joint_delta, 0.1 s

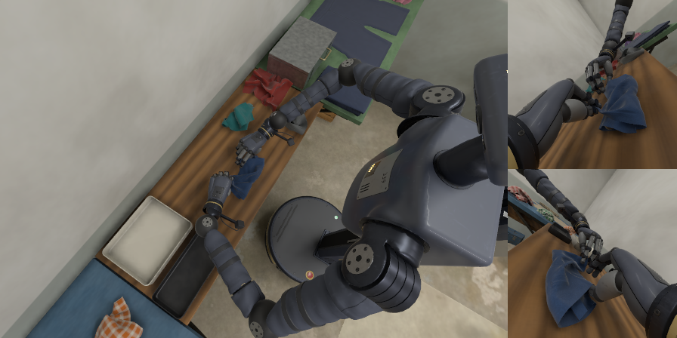R joints 59 36 -99 87 13 21 44, 493 26 35, 16 62 -77, 19 75 64, 18, tips 16 31 124, 24 65 125, 6 64 124, -10 40 66, -21 39 59. L joints 19 40 -35 89 118 -47 -84, 499 114 37, 18 -58 -79, -24 75 -61, 0, tips 15 -47 124, 26 -52 126, 4 -46 125, -13 -47 122, -28 -49 110. Torso joints 716. Base. Camera 311 347 876, 14 -35 -92, -85 -52 7

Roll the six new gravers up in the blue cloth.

R500500500500500500500503t499498501i500501500m500501501r500500501l500500500 Lt503478491i494517493m501505497r500499500l500500500 B500500500
